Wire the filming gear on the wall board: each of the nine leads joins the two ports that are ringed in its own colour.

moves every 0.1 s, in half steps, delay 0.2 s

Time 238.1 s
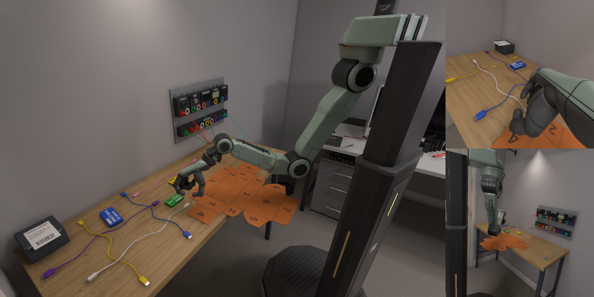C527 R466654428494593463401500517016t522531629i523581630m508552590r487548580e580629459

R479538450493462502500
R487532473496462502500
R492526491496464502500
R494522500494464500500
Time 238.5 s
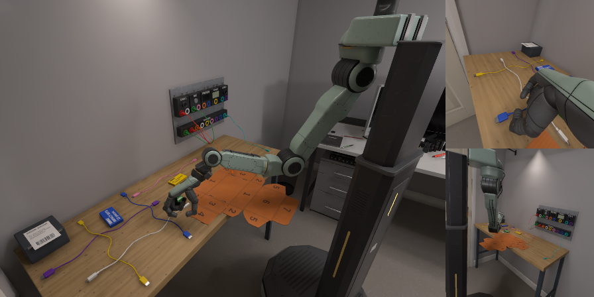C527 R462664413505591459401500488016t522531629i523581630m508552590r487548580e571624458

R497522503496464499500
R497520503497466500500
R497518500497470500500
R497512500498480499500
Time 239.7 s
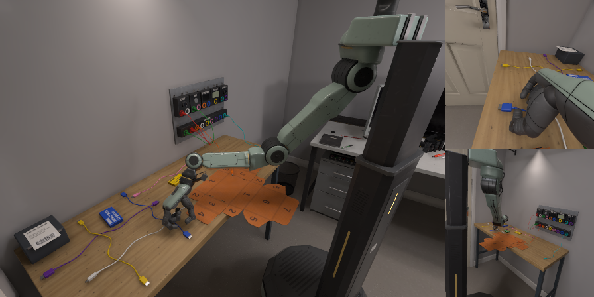C527 R463673411525589463417500444016t522531629i523581630m508552590r487548580e556613459

R509528489
R503526497500498500500
R500514500
Rt499501500i500498500r500500499
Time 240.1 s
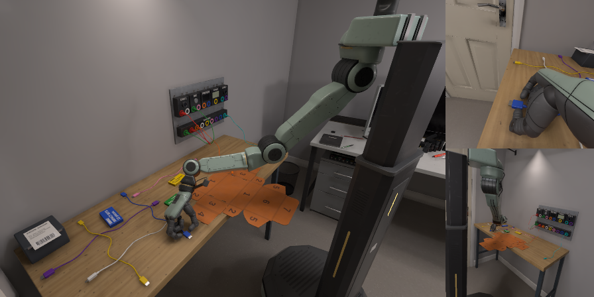C527 R466679407529589465423500436016t523531628i523581630m508552590r487548580e553610458

Rt499504499i501495499m500500497r500500497
Rt499508498i501492498m500499496r500500496
Rt499511497i501491496
Rt501519494i503484493m500500496r500500496
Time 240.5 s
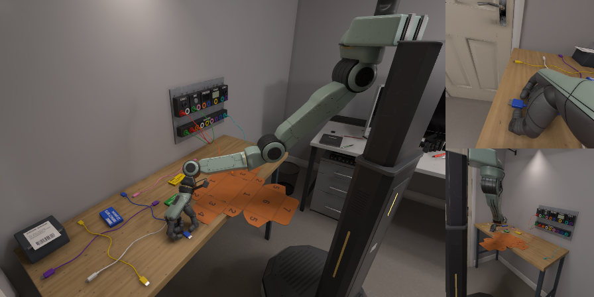C527 R466679407528589466423500436014t524532627i524578629m508552588r487548578e553610458

Rt502526488i505478487m500500496
Ri505477487m500500496r500500497
Rt502526486i505475485m500500496r500501497
Rt502526485i506474484m500500496r500501497
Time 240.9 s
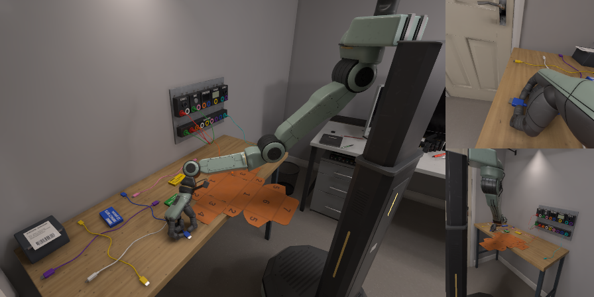C527 R466679408528589466423500436005t525539627i524574629m508552583r487548574e553610458

Rt501526484m500500496r500501497
Rm500501497r500501497
hold
hold
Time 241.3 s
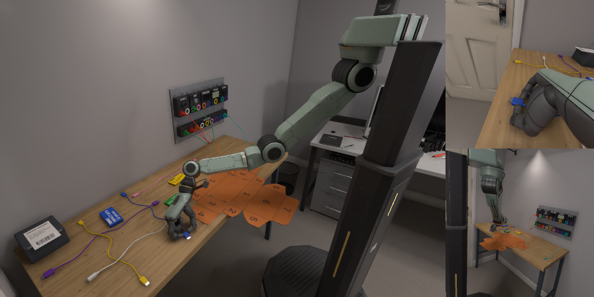C527 R466679407528589465423499436004t526540628i524574629m508552578r487550570e553610458

R499490504m500501499r500502499
R496466510
R491440519500506500500t500524484i506475484m500501499r500501499
R494426529500512500500t499521487i505478487m500501498r500501498
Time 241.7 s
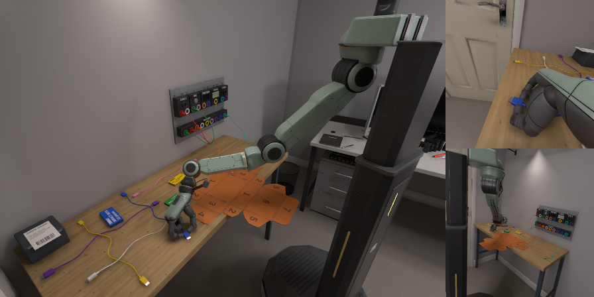C527 R466677408528589466423500436004t526540628i524574630m508553576r487551568e554611459

R496420539500518500500t499517490i504481490m500501497r500501497
R496420544500524500500t499516490i504482490m500501498r500501498
R496418547501528498500t500519489i505479488m500501500r499500500
R495416551500528497500t501522486i504477485m500500501r500500501
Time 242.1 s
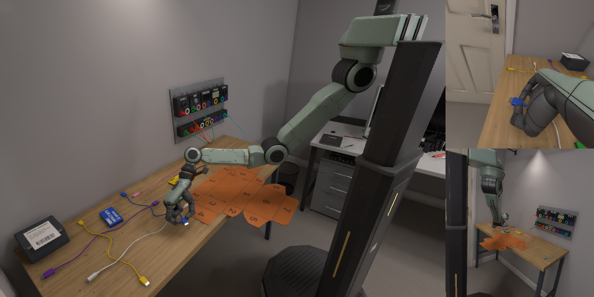C527 R464661415524590463417499445005t525540628i524574630m508555574r487553566e560616462

R494412553498530499500t502524485i503475483m500499502
R494412553498532499500t503526484i506474482
R491412550497532497500r500499501
R486412549497532497500
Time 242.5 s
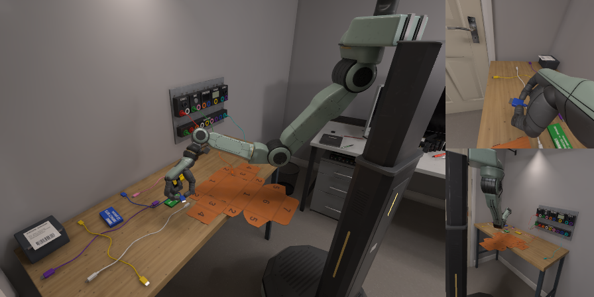C527 R462642426515590458406499465005t523540628i524574630m508554575r486553566e563619465

R484412549496534499500
R483412547493536499500
R482412545493536499500
R478412544493538499500
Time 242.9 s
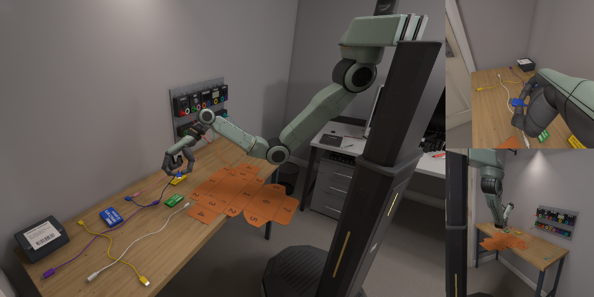C527 R459622437504588452400499491005t523540628i524574630m508554576r486552567e560617468

R476412543492538501500
R476412543492538501500
R479414543493538502500
R479414543492538503500
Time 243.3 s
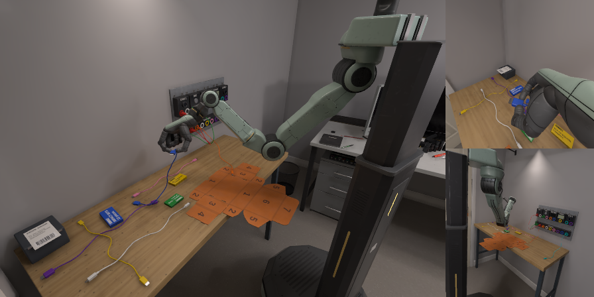C527 R453603446489584448402500520005t523540628i524574630m508554576r486552567e554612470

R477412541493538505500
R477414541493538505500
R477416541493536505500
R479420540493534505500
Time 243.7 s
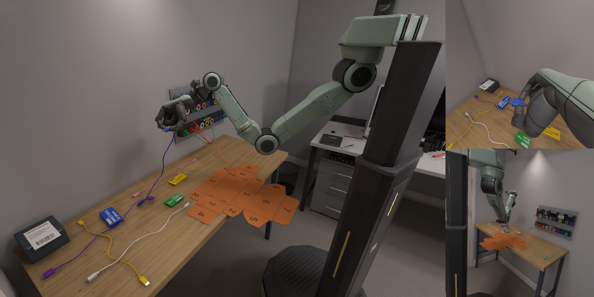C527 R447583456471581448412500548005t523540628i524574630m508554576r486552567e547604470

R484434531496530505500
R489454522497522503500
R494474510499512502500
R497490503t503523486i505476484
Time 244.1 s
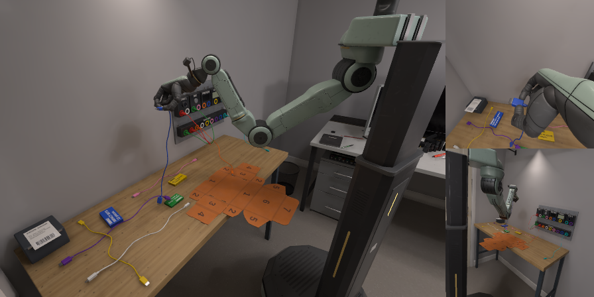C527 R442567464457577453427500568005t523540628i524574630m508554576r486552567e541596470

Rt502520489i504479487m500501498r500501498
Rt502516491i504482489m500501497
Rt501511494i502486492r500501498
Rt500510495i498488493m500499500r499500500
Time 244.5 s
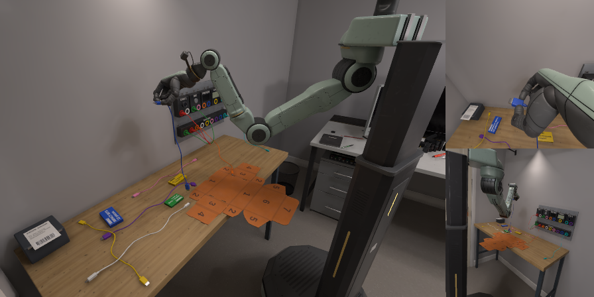C527 R442565465455577454429500570005t523540628i526574630m508555575r486552566e540595470

hold
Rt503511495m500500502r500500501
hold
hold
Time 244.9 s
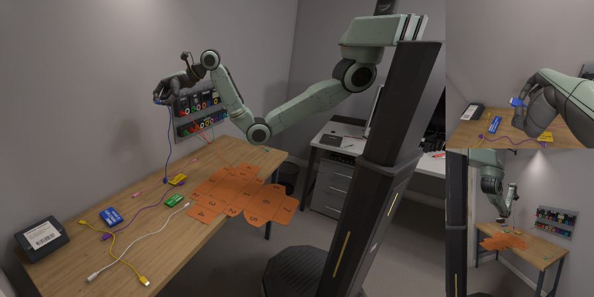C527 R442565465455577454429500570005t522539628i524573630m508554574r485552566e540595470

hold
hold
hold
hold
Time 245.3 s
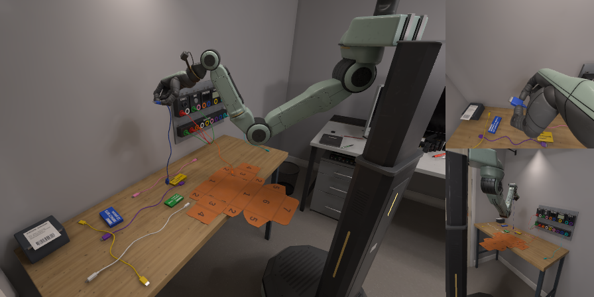C527 R442565465455577454429500570006t524539628i524573630m508555575r486552566e540595470

hold
hold
hold
hold
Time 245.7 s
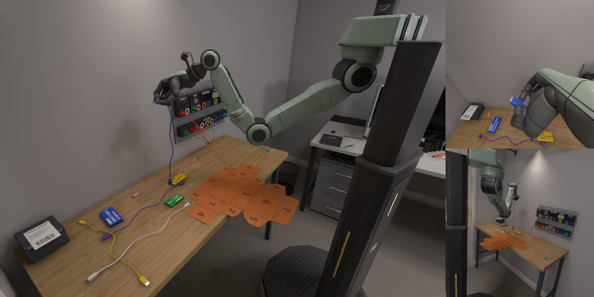C527 R442565465455577454429500570006t524539628i524573630m508555575r486552566e540595470

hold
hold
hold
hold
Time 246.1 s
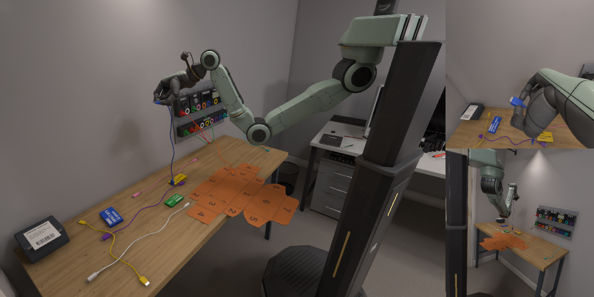C527 R442565465455577454429500570006t524539628i524573630m508555575r486552566e540595470

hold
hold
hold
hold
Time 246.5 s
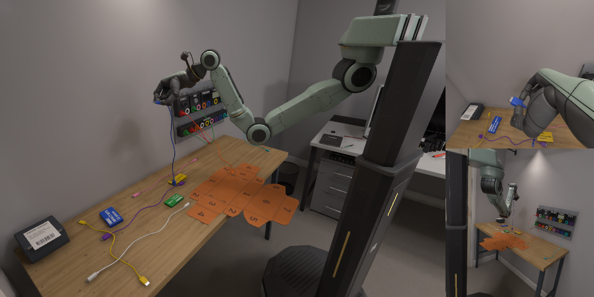C527 R442565465455577454429500570006t524539628i524573630m508555575r486552566e540595470

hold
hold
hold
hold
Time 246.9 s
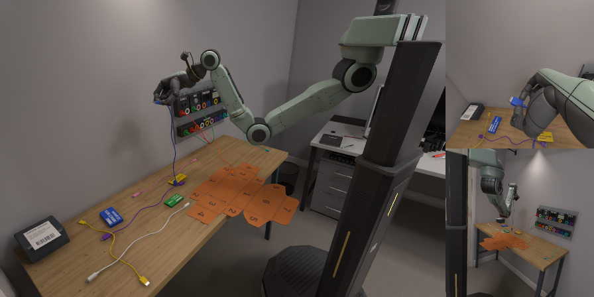C527 R442565465455577454429500570006t524539628i524573630m508555575r486552566e540595470

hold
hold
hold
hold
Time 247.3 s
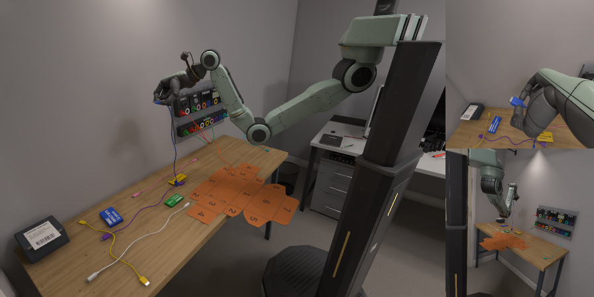C527 R442565465455577454429500570006t524539628i524573630m508555575r486552566e540595470

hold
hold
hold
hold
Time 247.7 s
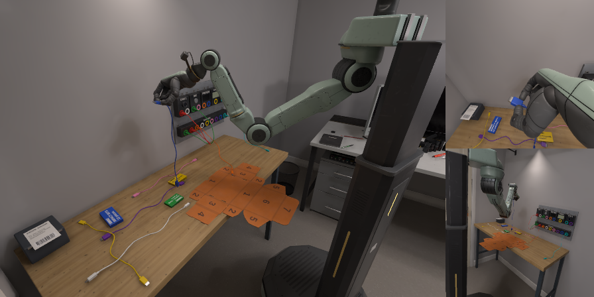C527 R442565465455577454429500570006t524539628i524573630m508555575r486552566e540595470

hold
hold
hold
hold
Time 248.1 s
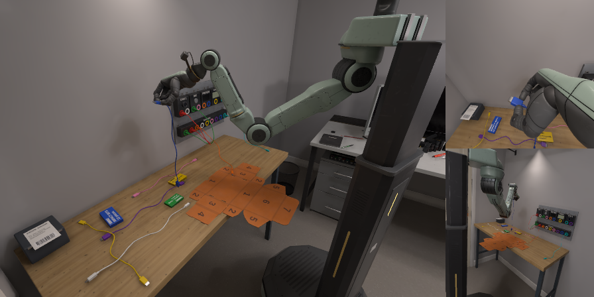C527 R442565465455577454429500570006t524539628i524573630m508555575r486552566e540595470

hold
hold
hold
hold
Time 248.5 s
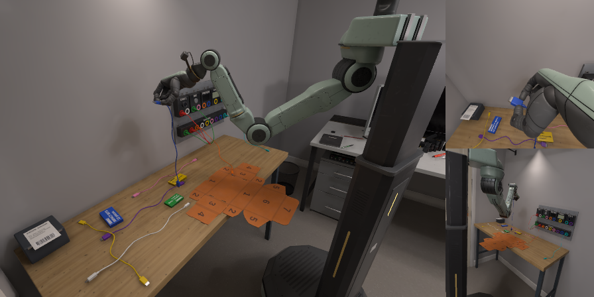C527 R442565465455577454429500570006t524539628i524573630m508555575r486552566e540595470

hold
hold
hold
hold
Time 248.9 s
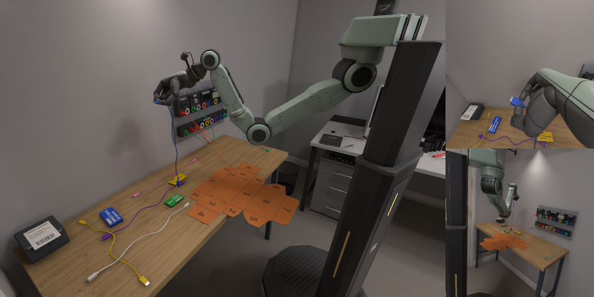C527 R442565465455577454429500570006t524539628i524573630m508555575r486552566e540595470

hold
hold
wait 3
R519500514497508503500
R539500531496516505500
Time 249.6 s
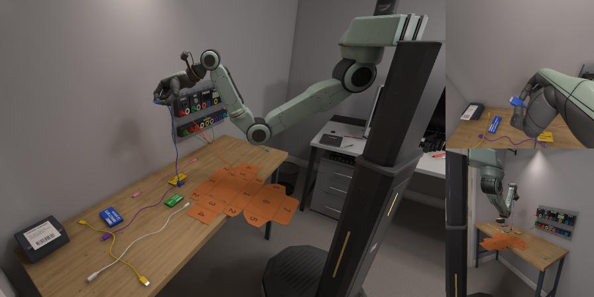C527 R442565465455577454429500570006t524539628i524573630m508555575r486552566e540595470

R562500548493526508500t500513493i502488493m500499501r500499501
R577500561494534510500t501516492i503485492
R583500566492536512500t500513494i502488493
R584500568492536512500t501516492i503485491
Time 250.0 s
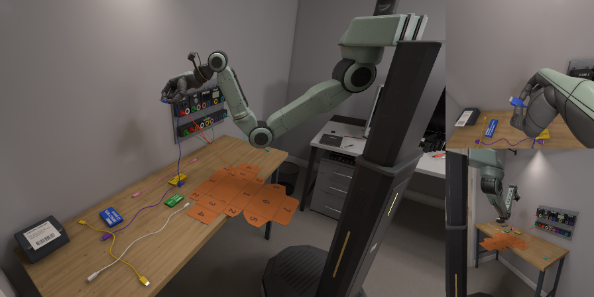C527 R451565473444573459441500580006t524539628i524573630m508554575r486552567e547603471

R584502568494536510500t502519490i504482489
R584502568496538510500t502522488i504480487
R580500569496538510500t502525486i505477485
R579500568496536510500t503527484i506475483
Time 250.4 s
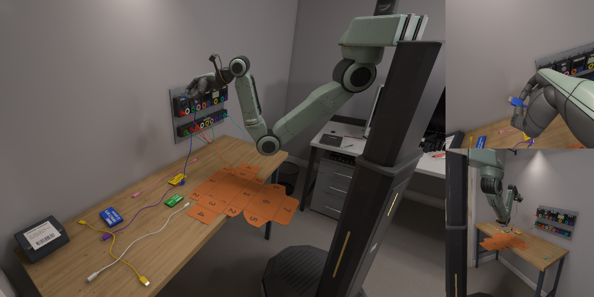C527 R469565489428565473465500594005t524539628i524573630m508554576r486551567e555612473

R573502569499536510500
R572500570501536508500t504530483i506472482
R569500570499536507500
R566500570500536506500
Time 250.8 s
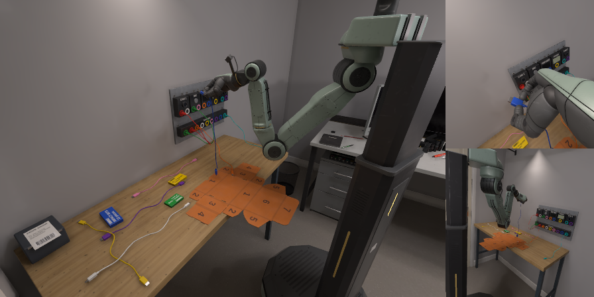C527 R485565505419558493492500600005t524539628i524573630m508554576r486551567e563618475

R564500569502536507500
R564500569503534505500
R563500571503534505500
R563500571502534504500
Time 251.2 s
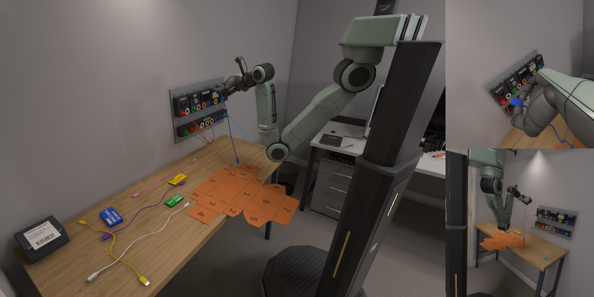C527 R500565521416553515518500598005t524540629i524573631m508554576r486551567e568621478

R566500570502534504500
R567500566502534504500
R570500563502534501500
R571500562502532501500
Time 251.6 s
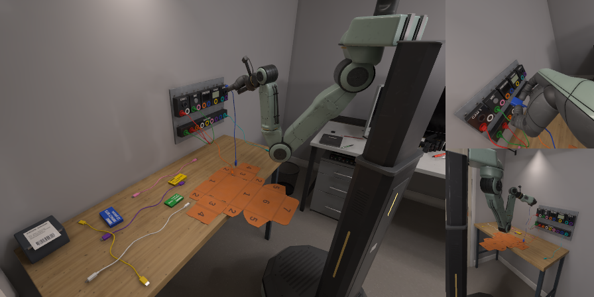C527 R514564537421549536541500591005t524540629i524573631m508554576r486551567e571623482

R574500559500530500500
R576500556500530497500
R578498554498530496500
R579498553498528496500
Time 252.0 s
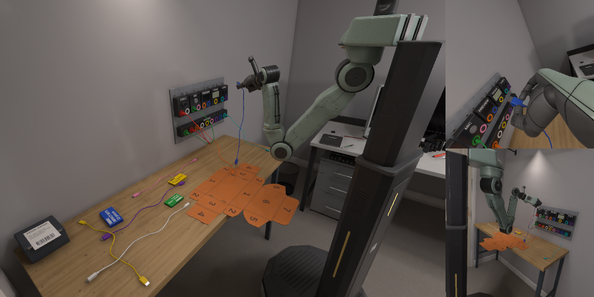C527 R531565551431549553561500579005t524540629i524573631m508554576r486551567e574623487

R579498553497528497500
R577502551497528497500
R566514546495524496500
R547530541494518495500
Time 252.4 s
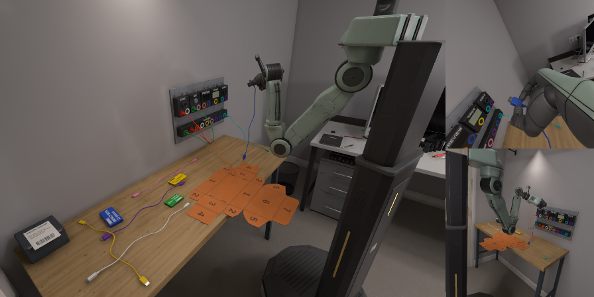C527 R549564564444551566576500565005t524540629i524573631m508554576r486551567e576622495

R522542527494512495500
R500552516494506495500
R487556515494500495500t502528482i506473481
R479558521491498492500t502524485i505476484m500501498r500501499
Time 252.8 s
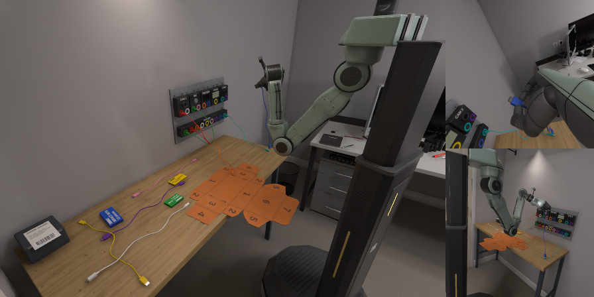C527 R558572572454556569583500555005t524540629i524573631m508554576r486551567e583626496

R471558533485496490500t501520488i504480487m500501497r500501498
R462558544482492487500t501516491i503483490
R455556549481490486500t501518490i503482489m500501500
R454554550481490486500t502521488i503479487m500500501r500500501
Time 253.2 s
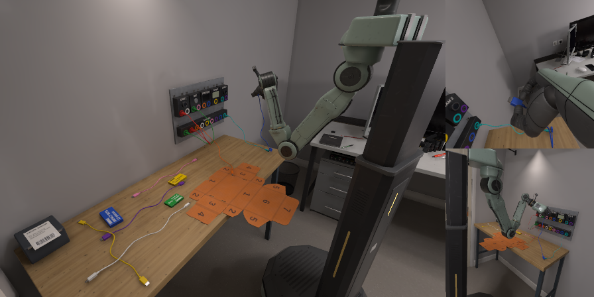C527 R552586577457565563582499557005t524540629i526573631m508555574r486552566e586627496

R453554552479490484500t503524486i504476485m500500502
R453554552479490484500t504526484i504474482
R453554552482490487500t504529482i506472480m500499501
R455556551485490487500
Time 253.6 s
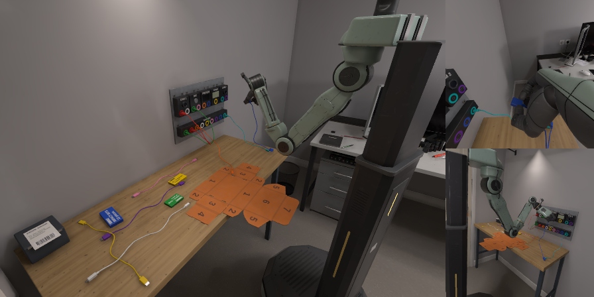C527 R542599588461579548578499563005t523539628i524573631m508555575r486552566e583623503

R457558550488490490500
R458558551491488492500
R460560550494488495500
R460560550497488497500
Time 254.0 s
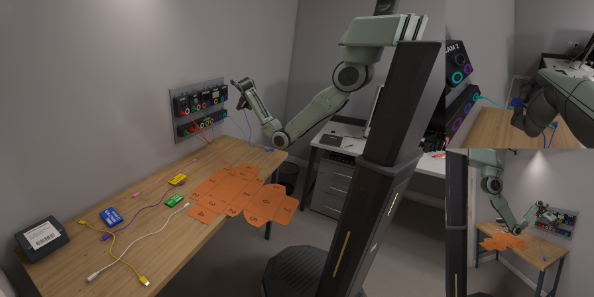C527 R532613599466587536573500568005t524540629i524573631m508554575r486552567e580619508

R461560548498488499500
R461558548498490499500
R458550548498492499500
R456540544500492500500
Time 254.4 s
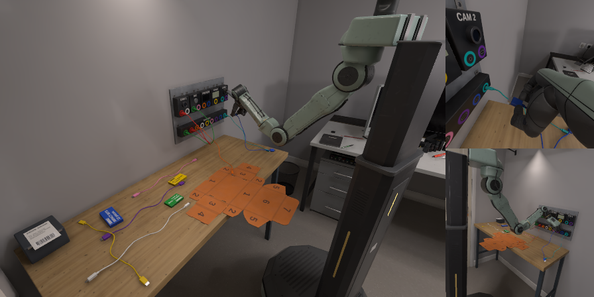C527 R524627610466589530567500574005t524540629i524573631m508554575r486552567e579616512

R457524537
R462512528
R477502514
hold
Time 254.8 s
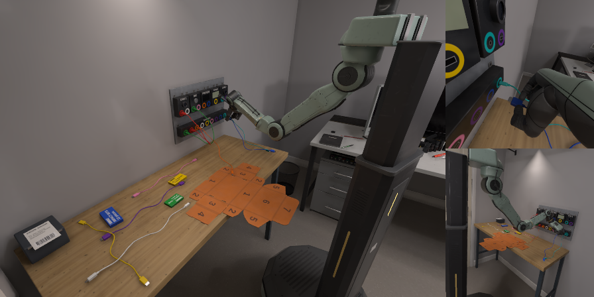C527 R515635619466590528564500577005t524540629i524573631m508554575r486552567e574609517

Rt503528482i506473481
Rt503524486i505476485m500501499r500500499
R499498502t502520489i504480488m500501497r500501498
Rt501516491i503483490
